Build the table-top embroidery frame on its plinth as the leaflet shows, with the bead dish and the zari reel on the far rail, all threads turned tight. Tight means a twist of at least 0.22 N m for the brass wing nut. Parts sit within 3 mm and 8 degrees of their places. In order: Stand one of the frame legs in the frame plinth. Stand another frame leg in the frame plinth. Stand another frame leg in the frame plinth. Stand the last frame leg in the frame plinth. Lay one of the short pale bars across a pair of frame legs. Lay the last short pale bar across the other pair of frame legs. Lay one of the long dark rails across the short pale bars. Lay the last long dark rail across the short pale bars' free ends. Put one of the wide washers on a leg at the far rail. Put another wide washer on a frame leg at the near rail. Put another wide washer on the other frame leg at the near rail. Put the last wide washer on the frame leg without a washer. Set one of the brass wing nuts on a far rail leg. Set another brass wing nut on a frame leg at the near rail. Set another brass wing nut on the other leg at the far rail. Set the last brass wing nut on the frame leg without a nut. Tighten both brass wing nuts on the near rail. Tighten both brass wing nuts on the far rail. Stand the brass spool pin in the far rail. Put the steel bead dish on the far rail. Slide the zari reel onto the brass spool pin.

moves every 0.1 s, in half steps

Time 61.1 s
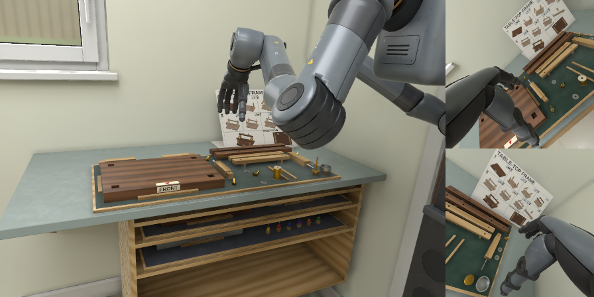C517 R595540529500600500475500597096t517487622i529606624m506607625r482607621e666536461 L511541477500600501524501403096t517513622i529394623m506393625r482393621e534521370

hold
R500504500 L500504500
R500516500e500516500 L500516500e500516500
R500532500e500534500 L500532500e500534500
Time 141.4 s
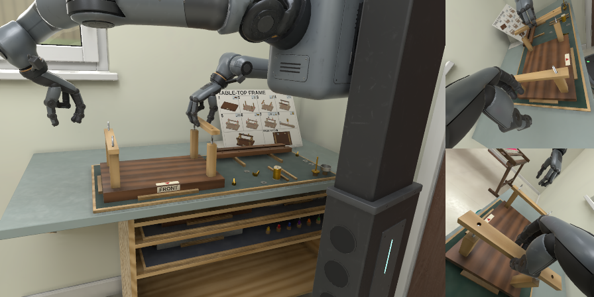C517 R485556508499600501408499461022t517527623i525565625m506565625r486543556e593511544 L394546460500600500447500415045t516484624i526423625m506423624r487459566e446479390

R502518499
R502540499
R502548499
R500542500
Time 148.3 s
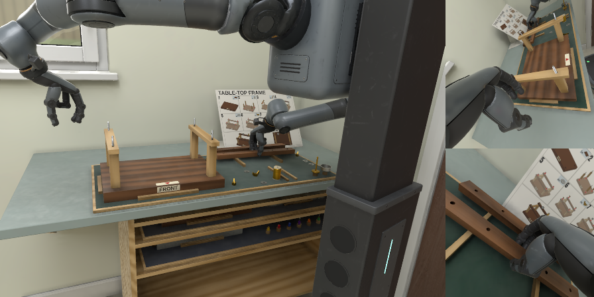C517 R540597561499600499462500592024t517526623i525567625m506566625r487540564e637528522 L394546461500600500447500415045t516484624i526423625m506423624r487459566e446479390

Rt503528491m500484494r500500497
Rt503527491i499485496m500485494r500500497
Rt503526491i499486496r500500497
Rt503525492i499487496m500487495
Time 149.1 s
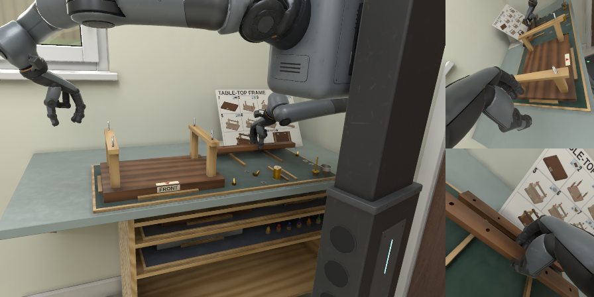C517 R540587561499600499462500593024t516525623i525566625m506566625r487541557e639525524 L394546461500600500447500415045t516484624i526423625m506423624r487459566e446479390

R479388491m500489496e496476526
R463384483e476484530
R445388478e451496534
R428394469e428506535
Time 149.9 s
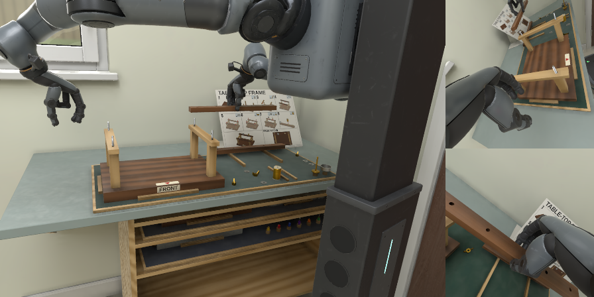C517 R511547548499600500461500592024t516525623i525566625m506566625r487542557e612524536 L394546461500600500447500415045t516484624i526423625m506423624r487459566e446479390

R392448450500498500500
R389456449e372482500
R387464448498498501500e377474491
R387472448
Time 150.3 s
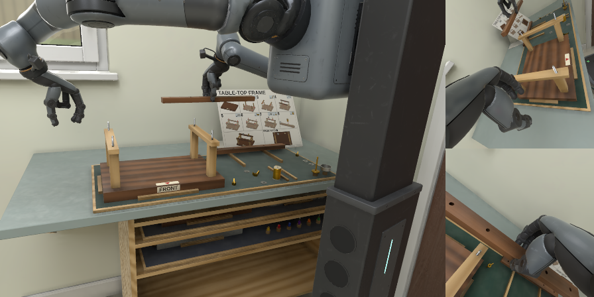C517 R490539539500600499460501592024t516525623i525566625m506566625r487542557e584520536 L394546460500600500447500415045t516484624i526423625m506423624r487459566e446479390

R384480447
R384490447501498502500e394456469
R383500445e402428479
R383510445e406412477
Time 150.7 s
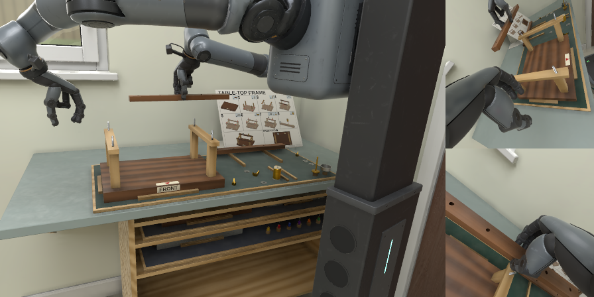C517 R465537527500600499459501591024t516525623i525566625m506566625r487542557e561510529 L394546460500600500447500415045t516484624i526423625m506423624r487459566e446479390

R391524453499498503500e414432456
R404540458e427462435
R428552468e446476440
R457554481e469484463
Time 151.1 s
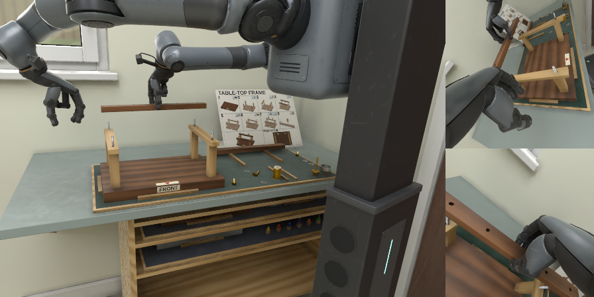C517 R443546517500600499459501591024t516525623i525566625m506566625r487542557e544499517 L393546460500600500447500415045t516484624i526423625m506423624r487459566e446479390

R482540494e487492486
R496520502
hold
hold
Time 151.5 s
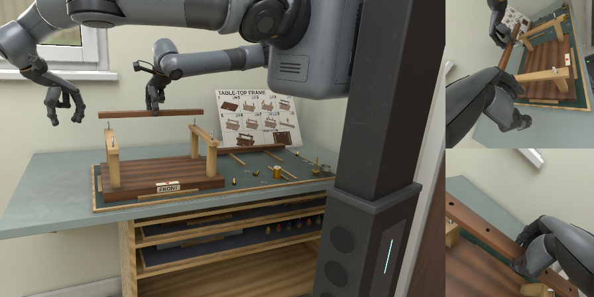C517 R442550516499600499459501591024t516525623i525566625m506566625r487542557e542498515 L394546461500600500447500415045t516484624i526423625m506423624r487459566e446479390

hold
R500506500501500502500
R499514503e498496501
R501516502500502500500e496492500
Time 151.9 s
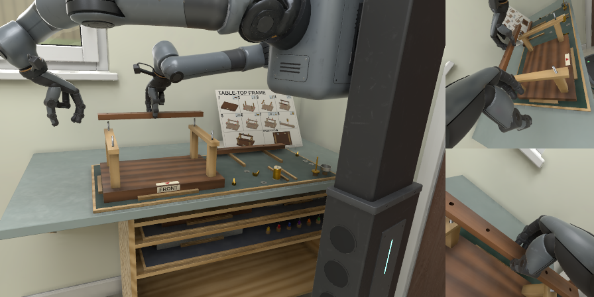C517 R442552517499600499459500591024t516525623i525566625m506566625r487542557e542498515 L394546460500600500447500415045t516484624i526423625m506423624r487459566e446479390

R502514504e496492500
R500512500e500494500
R500508500e498490501
R502506499e496492502
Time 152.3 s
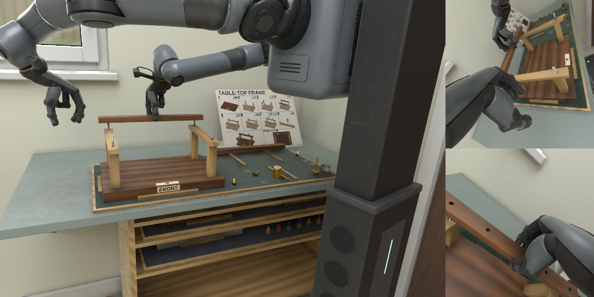C517 R442555517499600499460500591024t516525623i525566625m506566625r487542557e542496515 L394546460500600500447500415045t516484624i526423625m506423624r487459566e446479390

R503504501e500492504
R502504499e499492503
R500500500e497496499
hold
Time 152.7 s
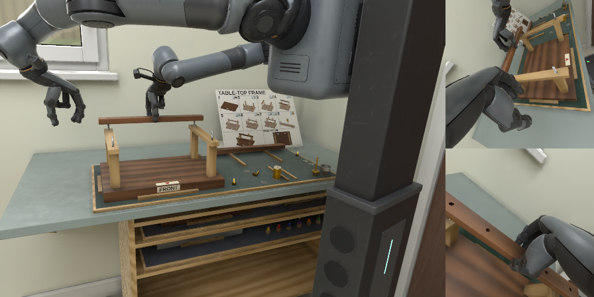C517 R442555517499600499460501591024t516525623i525566625m506566625r487542557e541495515 L394546461500600500447500415045t516484624i526423625m506423624r487459566e446479390

hold
R502512499e497496499
R502526499e497494497
R500530500e493490494
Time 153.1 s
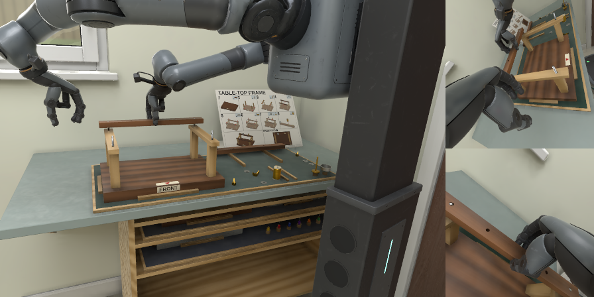C517 R442558517499600499460501591024t516525623i525566625m506566625r487542557e541494515 L394546460500600500447500415045t516484624i526423625m506423624r487459566e446479390

R500526500e493490494
R500516500e496494495
hold
R502504499500500500500
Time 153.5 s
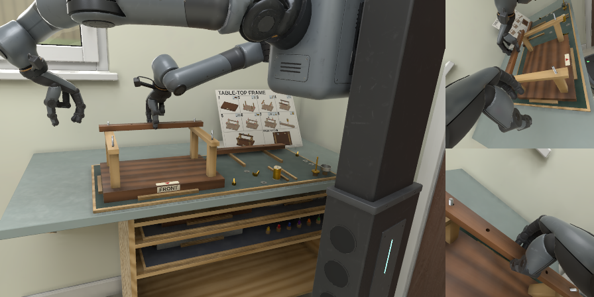C517 R442561517498600499460500592024t516525623i525566625m506566625r487542557e540493514 L394546460500600500447500415045t516484624i526423625m506423624r487459566e446479390

hold
Rt502516496i499492498m500491497
Rt501505499i500497499m500497499
Rt500499500i500501500m500501500
Rt500499500i500501500m500501500
Rt500499500i500502500m500502500
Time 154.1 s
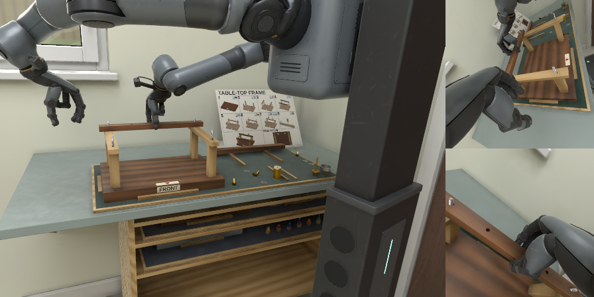C517 R442562517499600499460500592028t516523623i525568625m506568625r487542557e540493514 L394546460500600500447500415045t516484624i526423625m506423624r487459566e446479390

Rt500498500i500502500m500502500
Rt500495500i501506500m500507500r500499501
Rt500491500i501509500m500510500r500499505
Rt501494500r500499505
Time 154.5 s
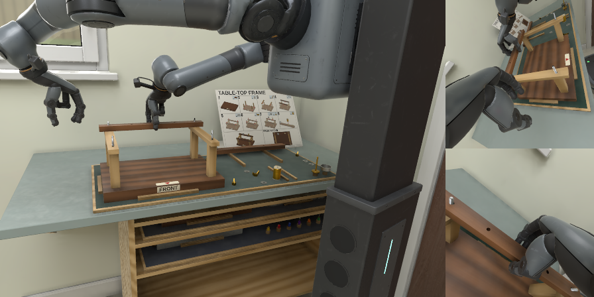C517 R442562517499600499460500591036t516520623i526572625m506572625r487542558e540493514 L394546460500600500447500415045t516484624i526423625m506423624r487459566e446479390

R501500502m500504499r500499506
Rr500499505
hold
Rr500500502
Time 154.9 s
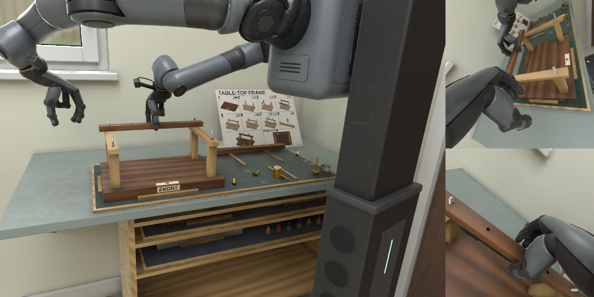C517 R442562517499600499460500591046t517515623i526578625m506578624r487540566e540493514 L394546460500600500447500415045t516484624i526423625m506423624r487459566e446479390

Rr500500501
Rr500500501
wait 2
R503470501t500501500e502474514
R512442508t500507500i500497500m500497500r500500499e510458535
R546438533t500502500i500498500m500498500r500501500e537456573
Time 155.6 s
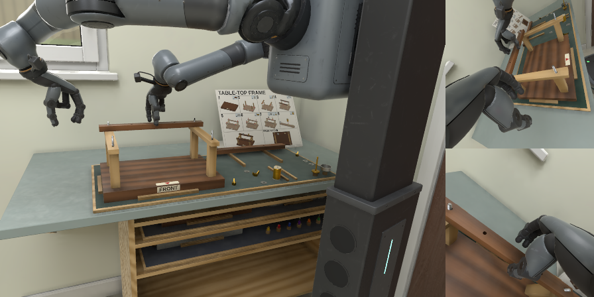C517 R443556517499600499460500591044t517517623i526577625m506578624r487540567e541488518 L394546460500600500447500415045t516484624i526423625m506423624r487459566e446479390

R584454554t500504500i500497500m500498500r500501500
R608472570t501510498i500494499m500495499r500500498
R616488575499502498500t500502500i500499500m500499500r500499500e600482592
R616500575t500497500e604484578
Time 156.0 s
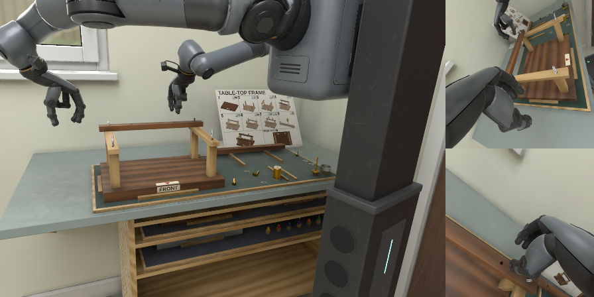C517 R463549531498600499460500592032t517524623i526572624m506573624r487540565e559483539 L394546461500600500447500415045t516484624i526423625m506423624r487459566e446479390

R615508573e608486565
R615516573e614494554
R618522574e616494542
R615526573499502498500e613490530
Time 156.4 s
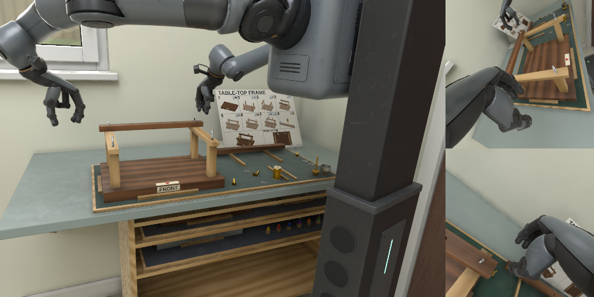C517 R488552546499600500460500592039t517519623i526575625m506575624r487540566e583481551 L394546460500600500447500415045t516484624i526423625m506423624r487459566e446479390

R613532572e608492519
R610540571
R609546569
R603556565e591504494
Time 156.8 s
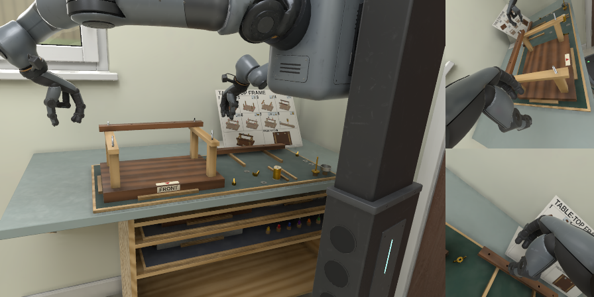C517 R511560562499600499461500592039t517519623i526575625m506575624r487540566e607480553 L394546460500600500447500415045t516484624i526423625m506423624r487459566e446479390

R598566563502502499500e574504490
R587582557
R573592545
R550592531
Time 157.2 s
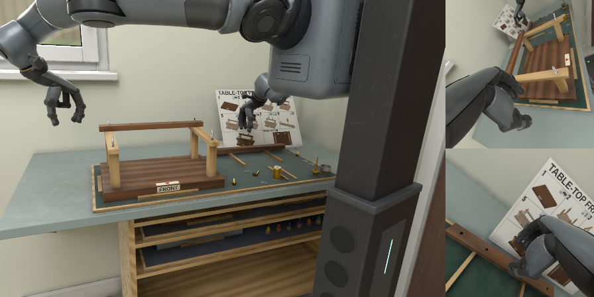C517 R530577573499600500462500592039t517519623i526575625m506575624r487540566e620484551 L394546460500600500447500415045t516484624i526423625m506423624r487459566e446479390

R527580517
R509546505
R503514501
hold
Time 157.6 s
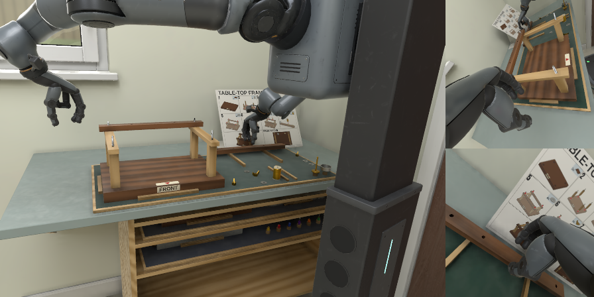C517 R534588576499600500462500592039t517519623i526575625m506575624r487540566e620490550 L394546461500600500447500415045t516484624i526423625m506423624r487459566e446479390

hold
hold
hold
R498522501
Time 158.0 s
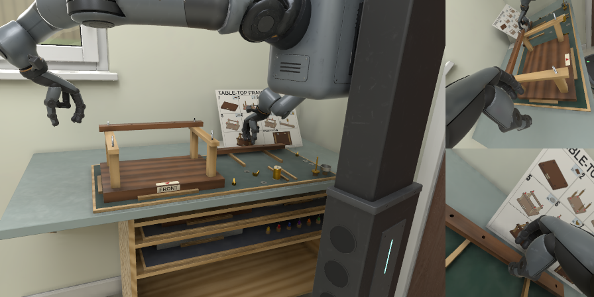C517 R534588576499600500462499592039t517519623i526575625m506575624r487540566e620490550 L394546460500600500447500415045t516484624i526423625m506423624r487459566e446479390

R498542501497500499500e478522500
R500544500e480522500
R498534501500500500500e490518498
R500520500
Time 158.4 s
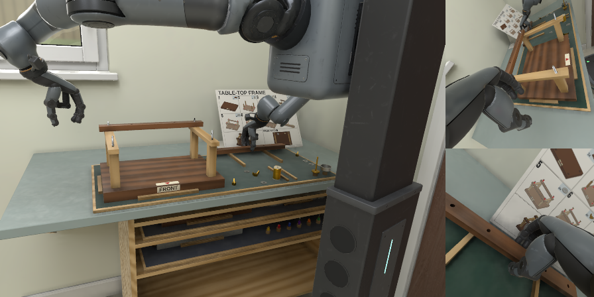C517 R533597576500600499462501592039t517519623i526575625m506575624r487540566e617495550 L394546461500600500447500415045t516484624i526423625m506423624r487459566e446479390

hold
hold
hold
Rt500502500i500497500m500498500
Rt500508500i499491500m500492500
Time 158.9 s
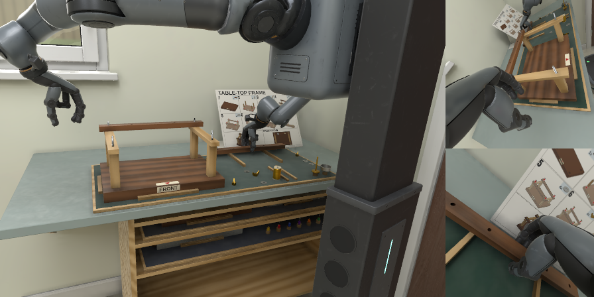C517 R533597576500600499462501593037t517520623i526573625m506574624r487540566e616495549 L394546460500600500447500415045t516484624i526423625m506423624r487459566e446479390

Rt500511500i499489500m500489500
Rt500505499i500498499m500499499
R502500499t501512497i500497498m500498498r500501498
Rt502523492i499491496m500493496r500500497
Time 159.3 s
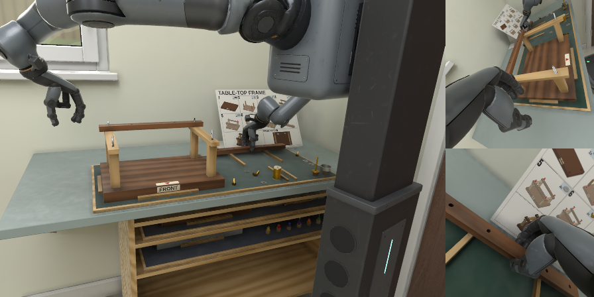C517 R534597576500600499462501593026t517527623i526569624m506570624r487540565e616495549 L394546460500600500447500415045t516484624i526423625m506423624r487459566e446479390

Rt502523492i499488496m500490496r500500497
Rt503524492i499485496m500487496r500500497
Ri499484496m500486496r500500497
Rt503524492r500500497
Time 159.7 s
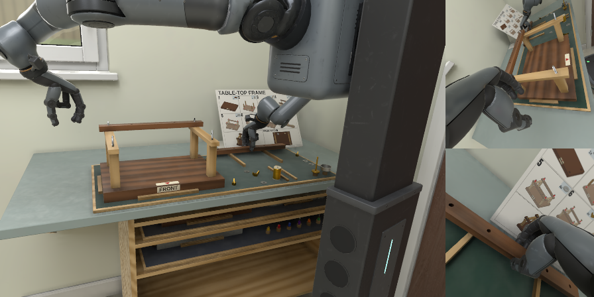C517 R534597576500600499462501593024t517527623i525568624m506568624r487540561e616495549 L394546461500600500447500415045t516484624i526423625m506423624r487459566e446479390

Rr500500497
R500496500
R500476500t503525491i499486496r500501498
R500448500
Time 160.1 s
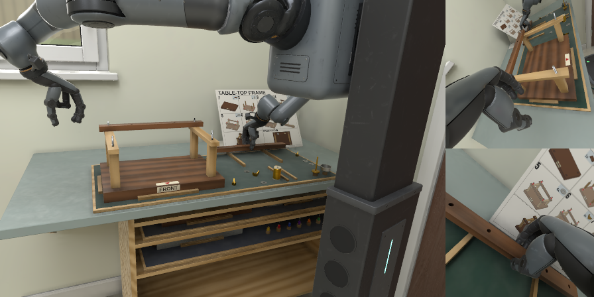C517 R534595576500600499462501593024t517527623i525568624m506568624r487541559e617494550 L394546461500600500447500415045t516484624i526423625m506423624r487459566e446479390

R496418495
R493398488r500501499e518440506
R484384478e513432505
R475382467e506440504
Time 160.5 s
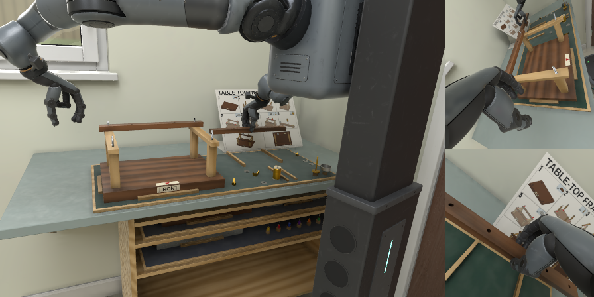C517 R532575574499600500462500593024t517527623i525568624m506568624r487542557e621482551 L394546461500600500447500415045t516484624i526423625m506423624r487459566e446479390

R466388451e499450503
R457394440e484456504
R449404430e466466508
R443414422e452476509
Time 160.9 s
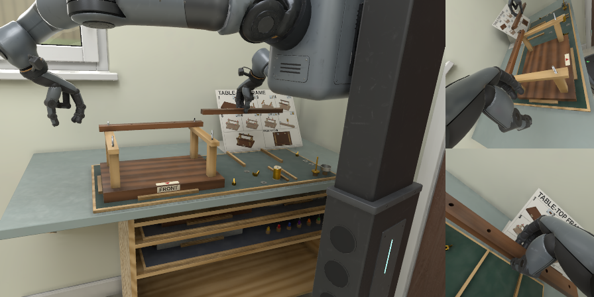C517 R522550560499600500462500593024t517527623i525568624m506568624r487542557e619473551 L394546461500600500447500415045t516484624i526423625m506423624r487459566e446479390

R437424414e435480510
R435436408e421482509
R432444405e408488504
R431452403e399492497
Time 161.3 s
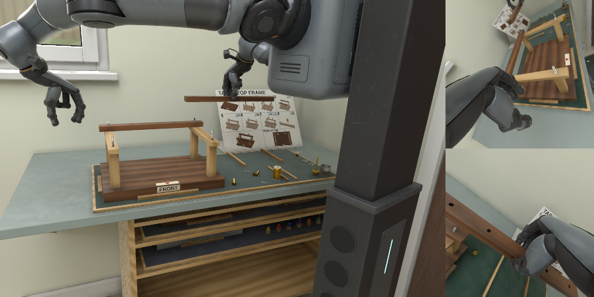C517 R508537540500600499462500593024t517527623i525568624m506568624r487542557e603470553 L394547460500600500447500415045t516484624i526423625m506423624r487459566e446479390

R429460400500500500500e395498492
R427466399e386498481
R429476398e385498470
R428484396e385502460
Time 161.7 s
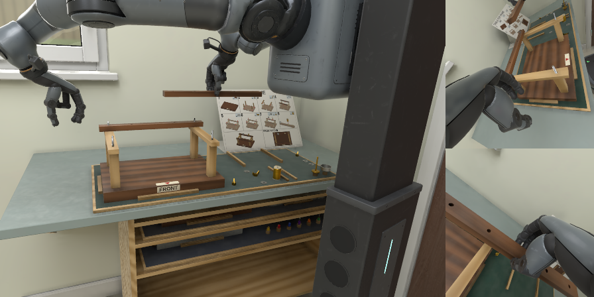C517 R493531518500600500462500593024t517527623i525568624m506568624r487542557e579469549 L394547460500600500447500415045t516484624i526423625m506423624r487459566e446479390

R426490397e390508451
R426496397e394508440
R429506398e401510431
R428512396e406508420
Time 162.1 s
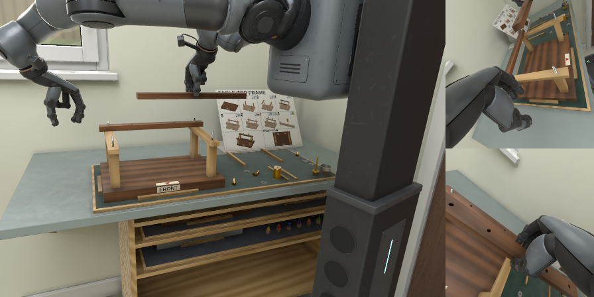C517 R477531496500600500462500593024t517527623i525568624m506568624r487542557e555471536 L394546461500600500447500415045t516484624i526423625m506423624r487459566e446479390

R431526399e415490412
R433538402e423498405
R440552415e438516411
R451564431e452512418
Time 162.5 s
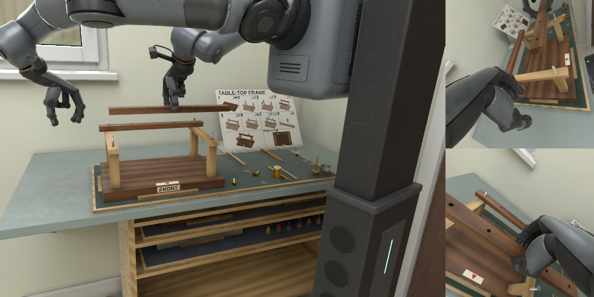C517 R463541476501600500462500593024t517527623i525568624m506568624r487542557e539472516 L394546460500600500447500415045t516484624i526423625m506423624r487459566e446479390

R469564457499500503500e470512439
R483554481e486520467
R495532498t504525491r500501499e493516488
hold
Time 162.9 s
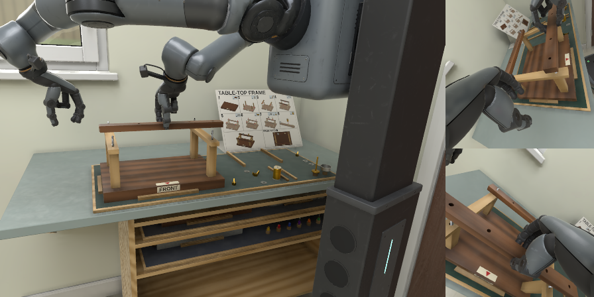C517 R459551472500600500463500593024t517527623i525568624m506568624r486543557e534475507 L394546460500600500447500415045t516484624i526423625m506423624r487459566e446479390

hold
hold
R500510500
R501520502501498497500
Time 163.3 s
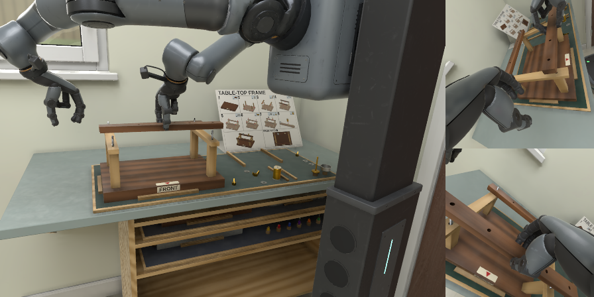C517 R459552472500600499462500593024t517527623i525568624m506568624r486543556e534475507 L394546460500600500447500415045t516484624i526423625m506423624r487459566e446479390

R502518504
R501512502502500499500
R502508499
R502506499e503514503
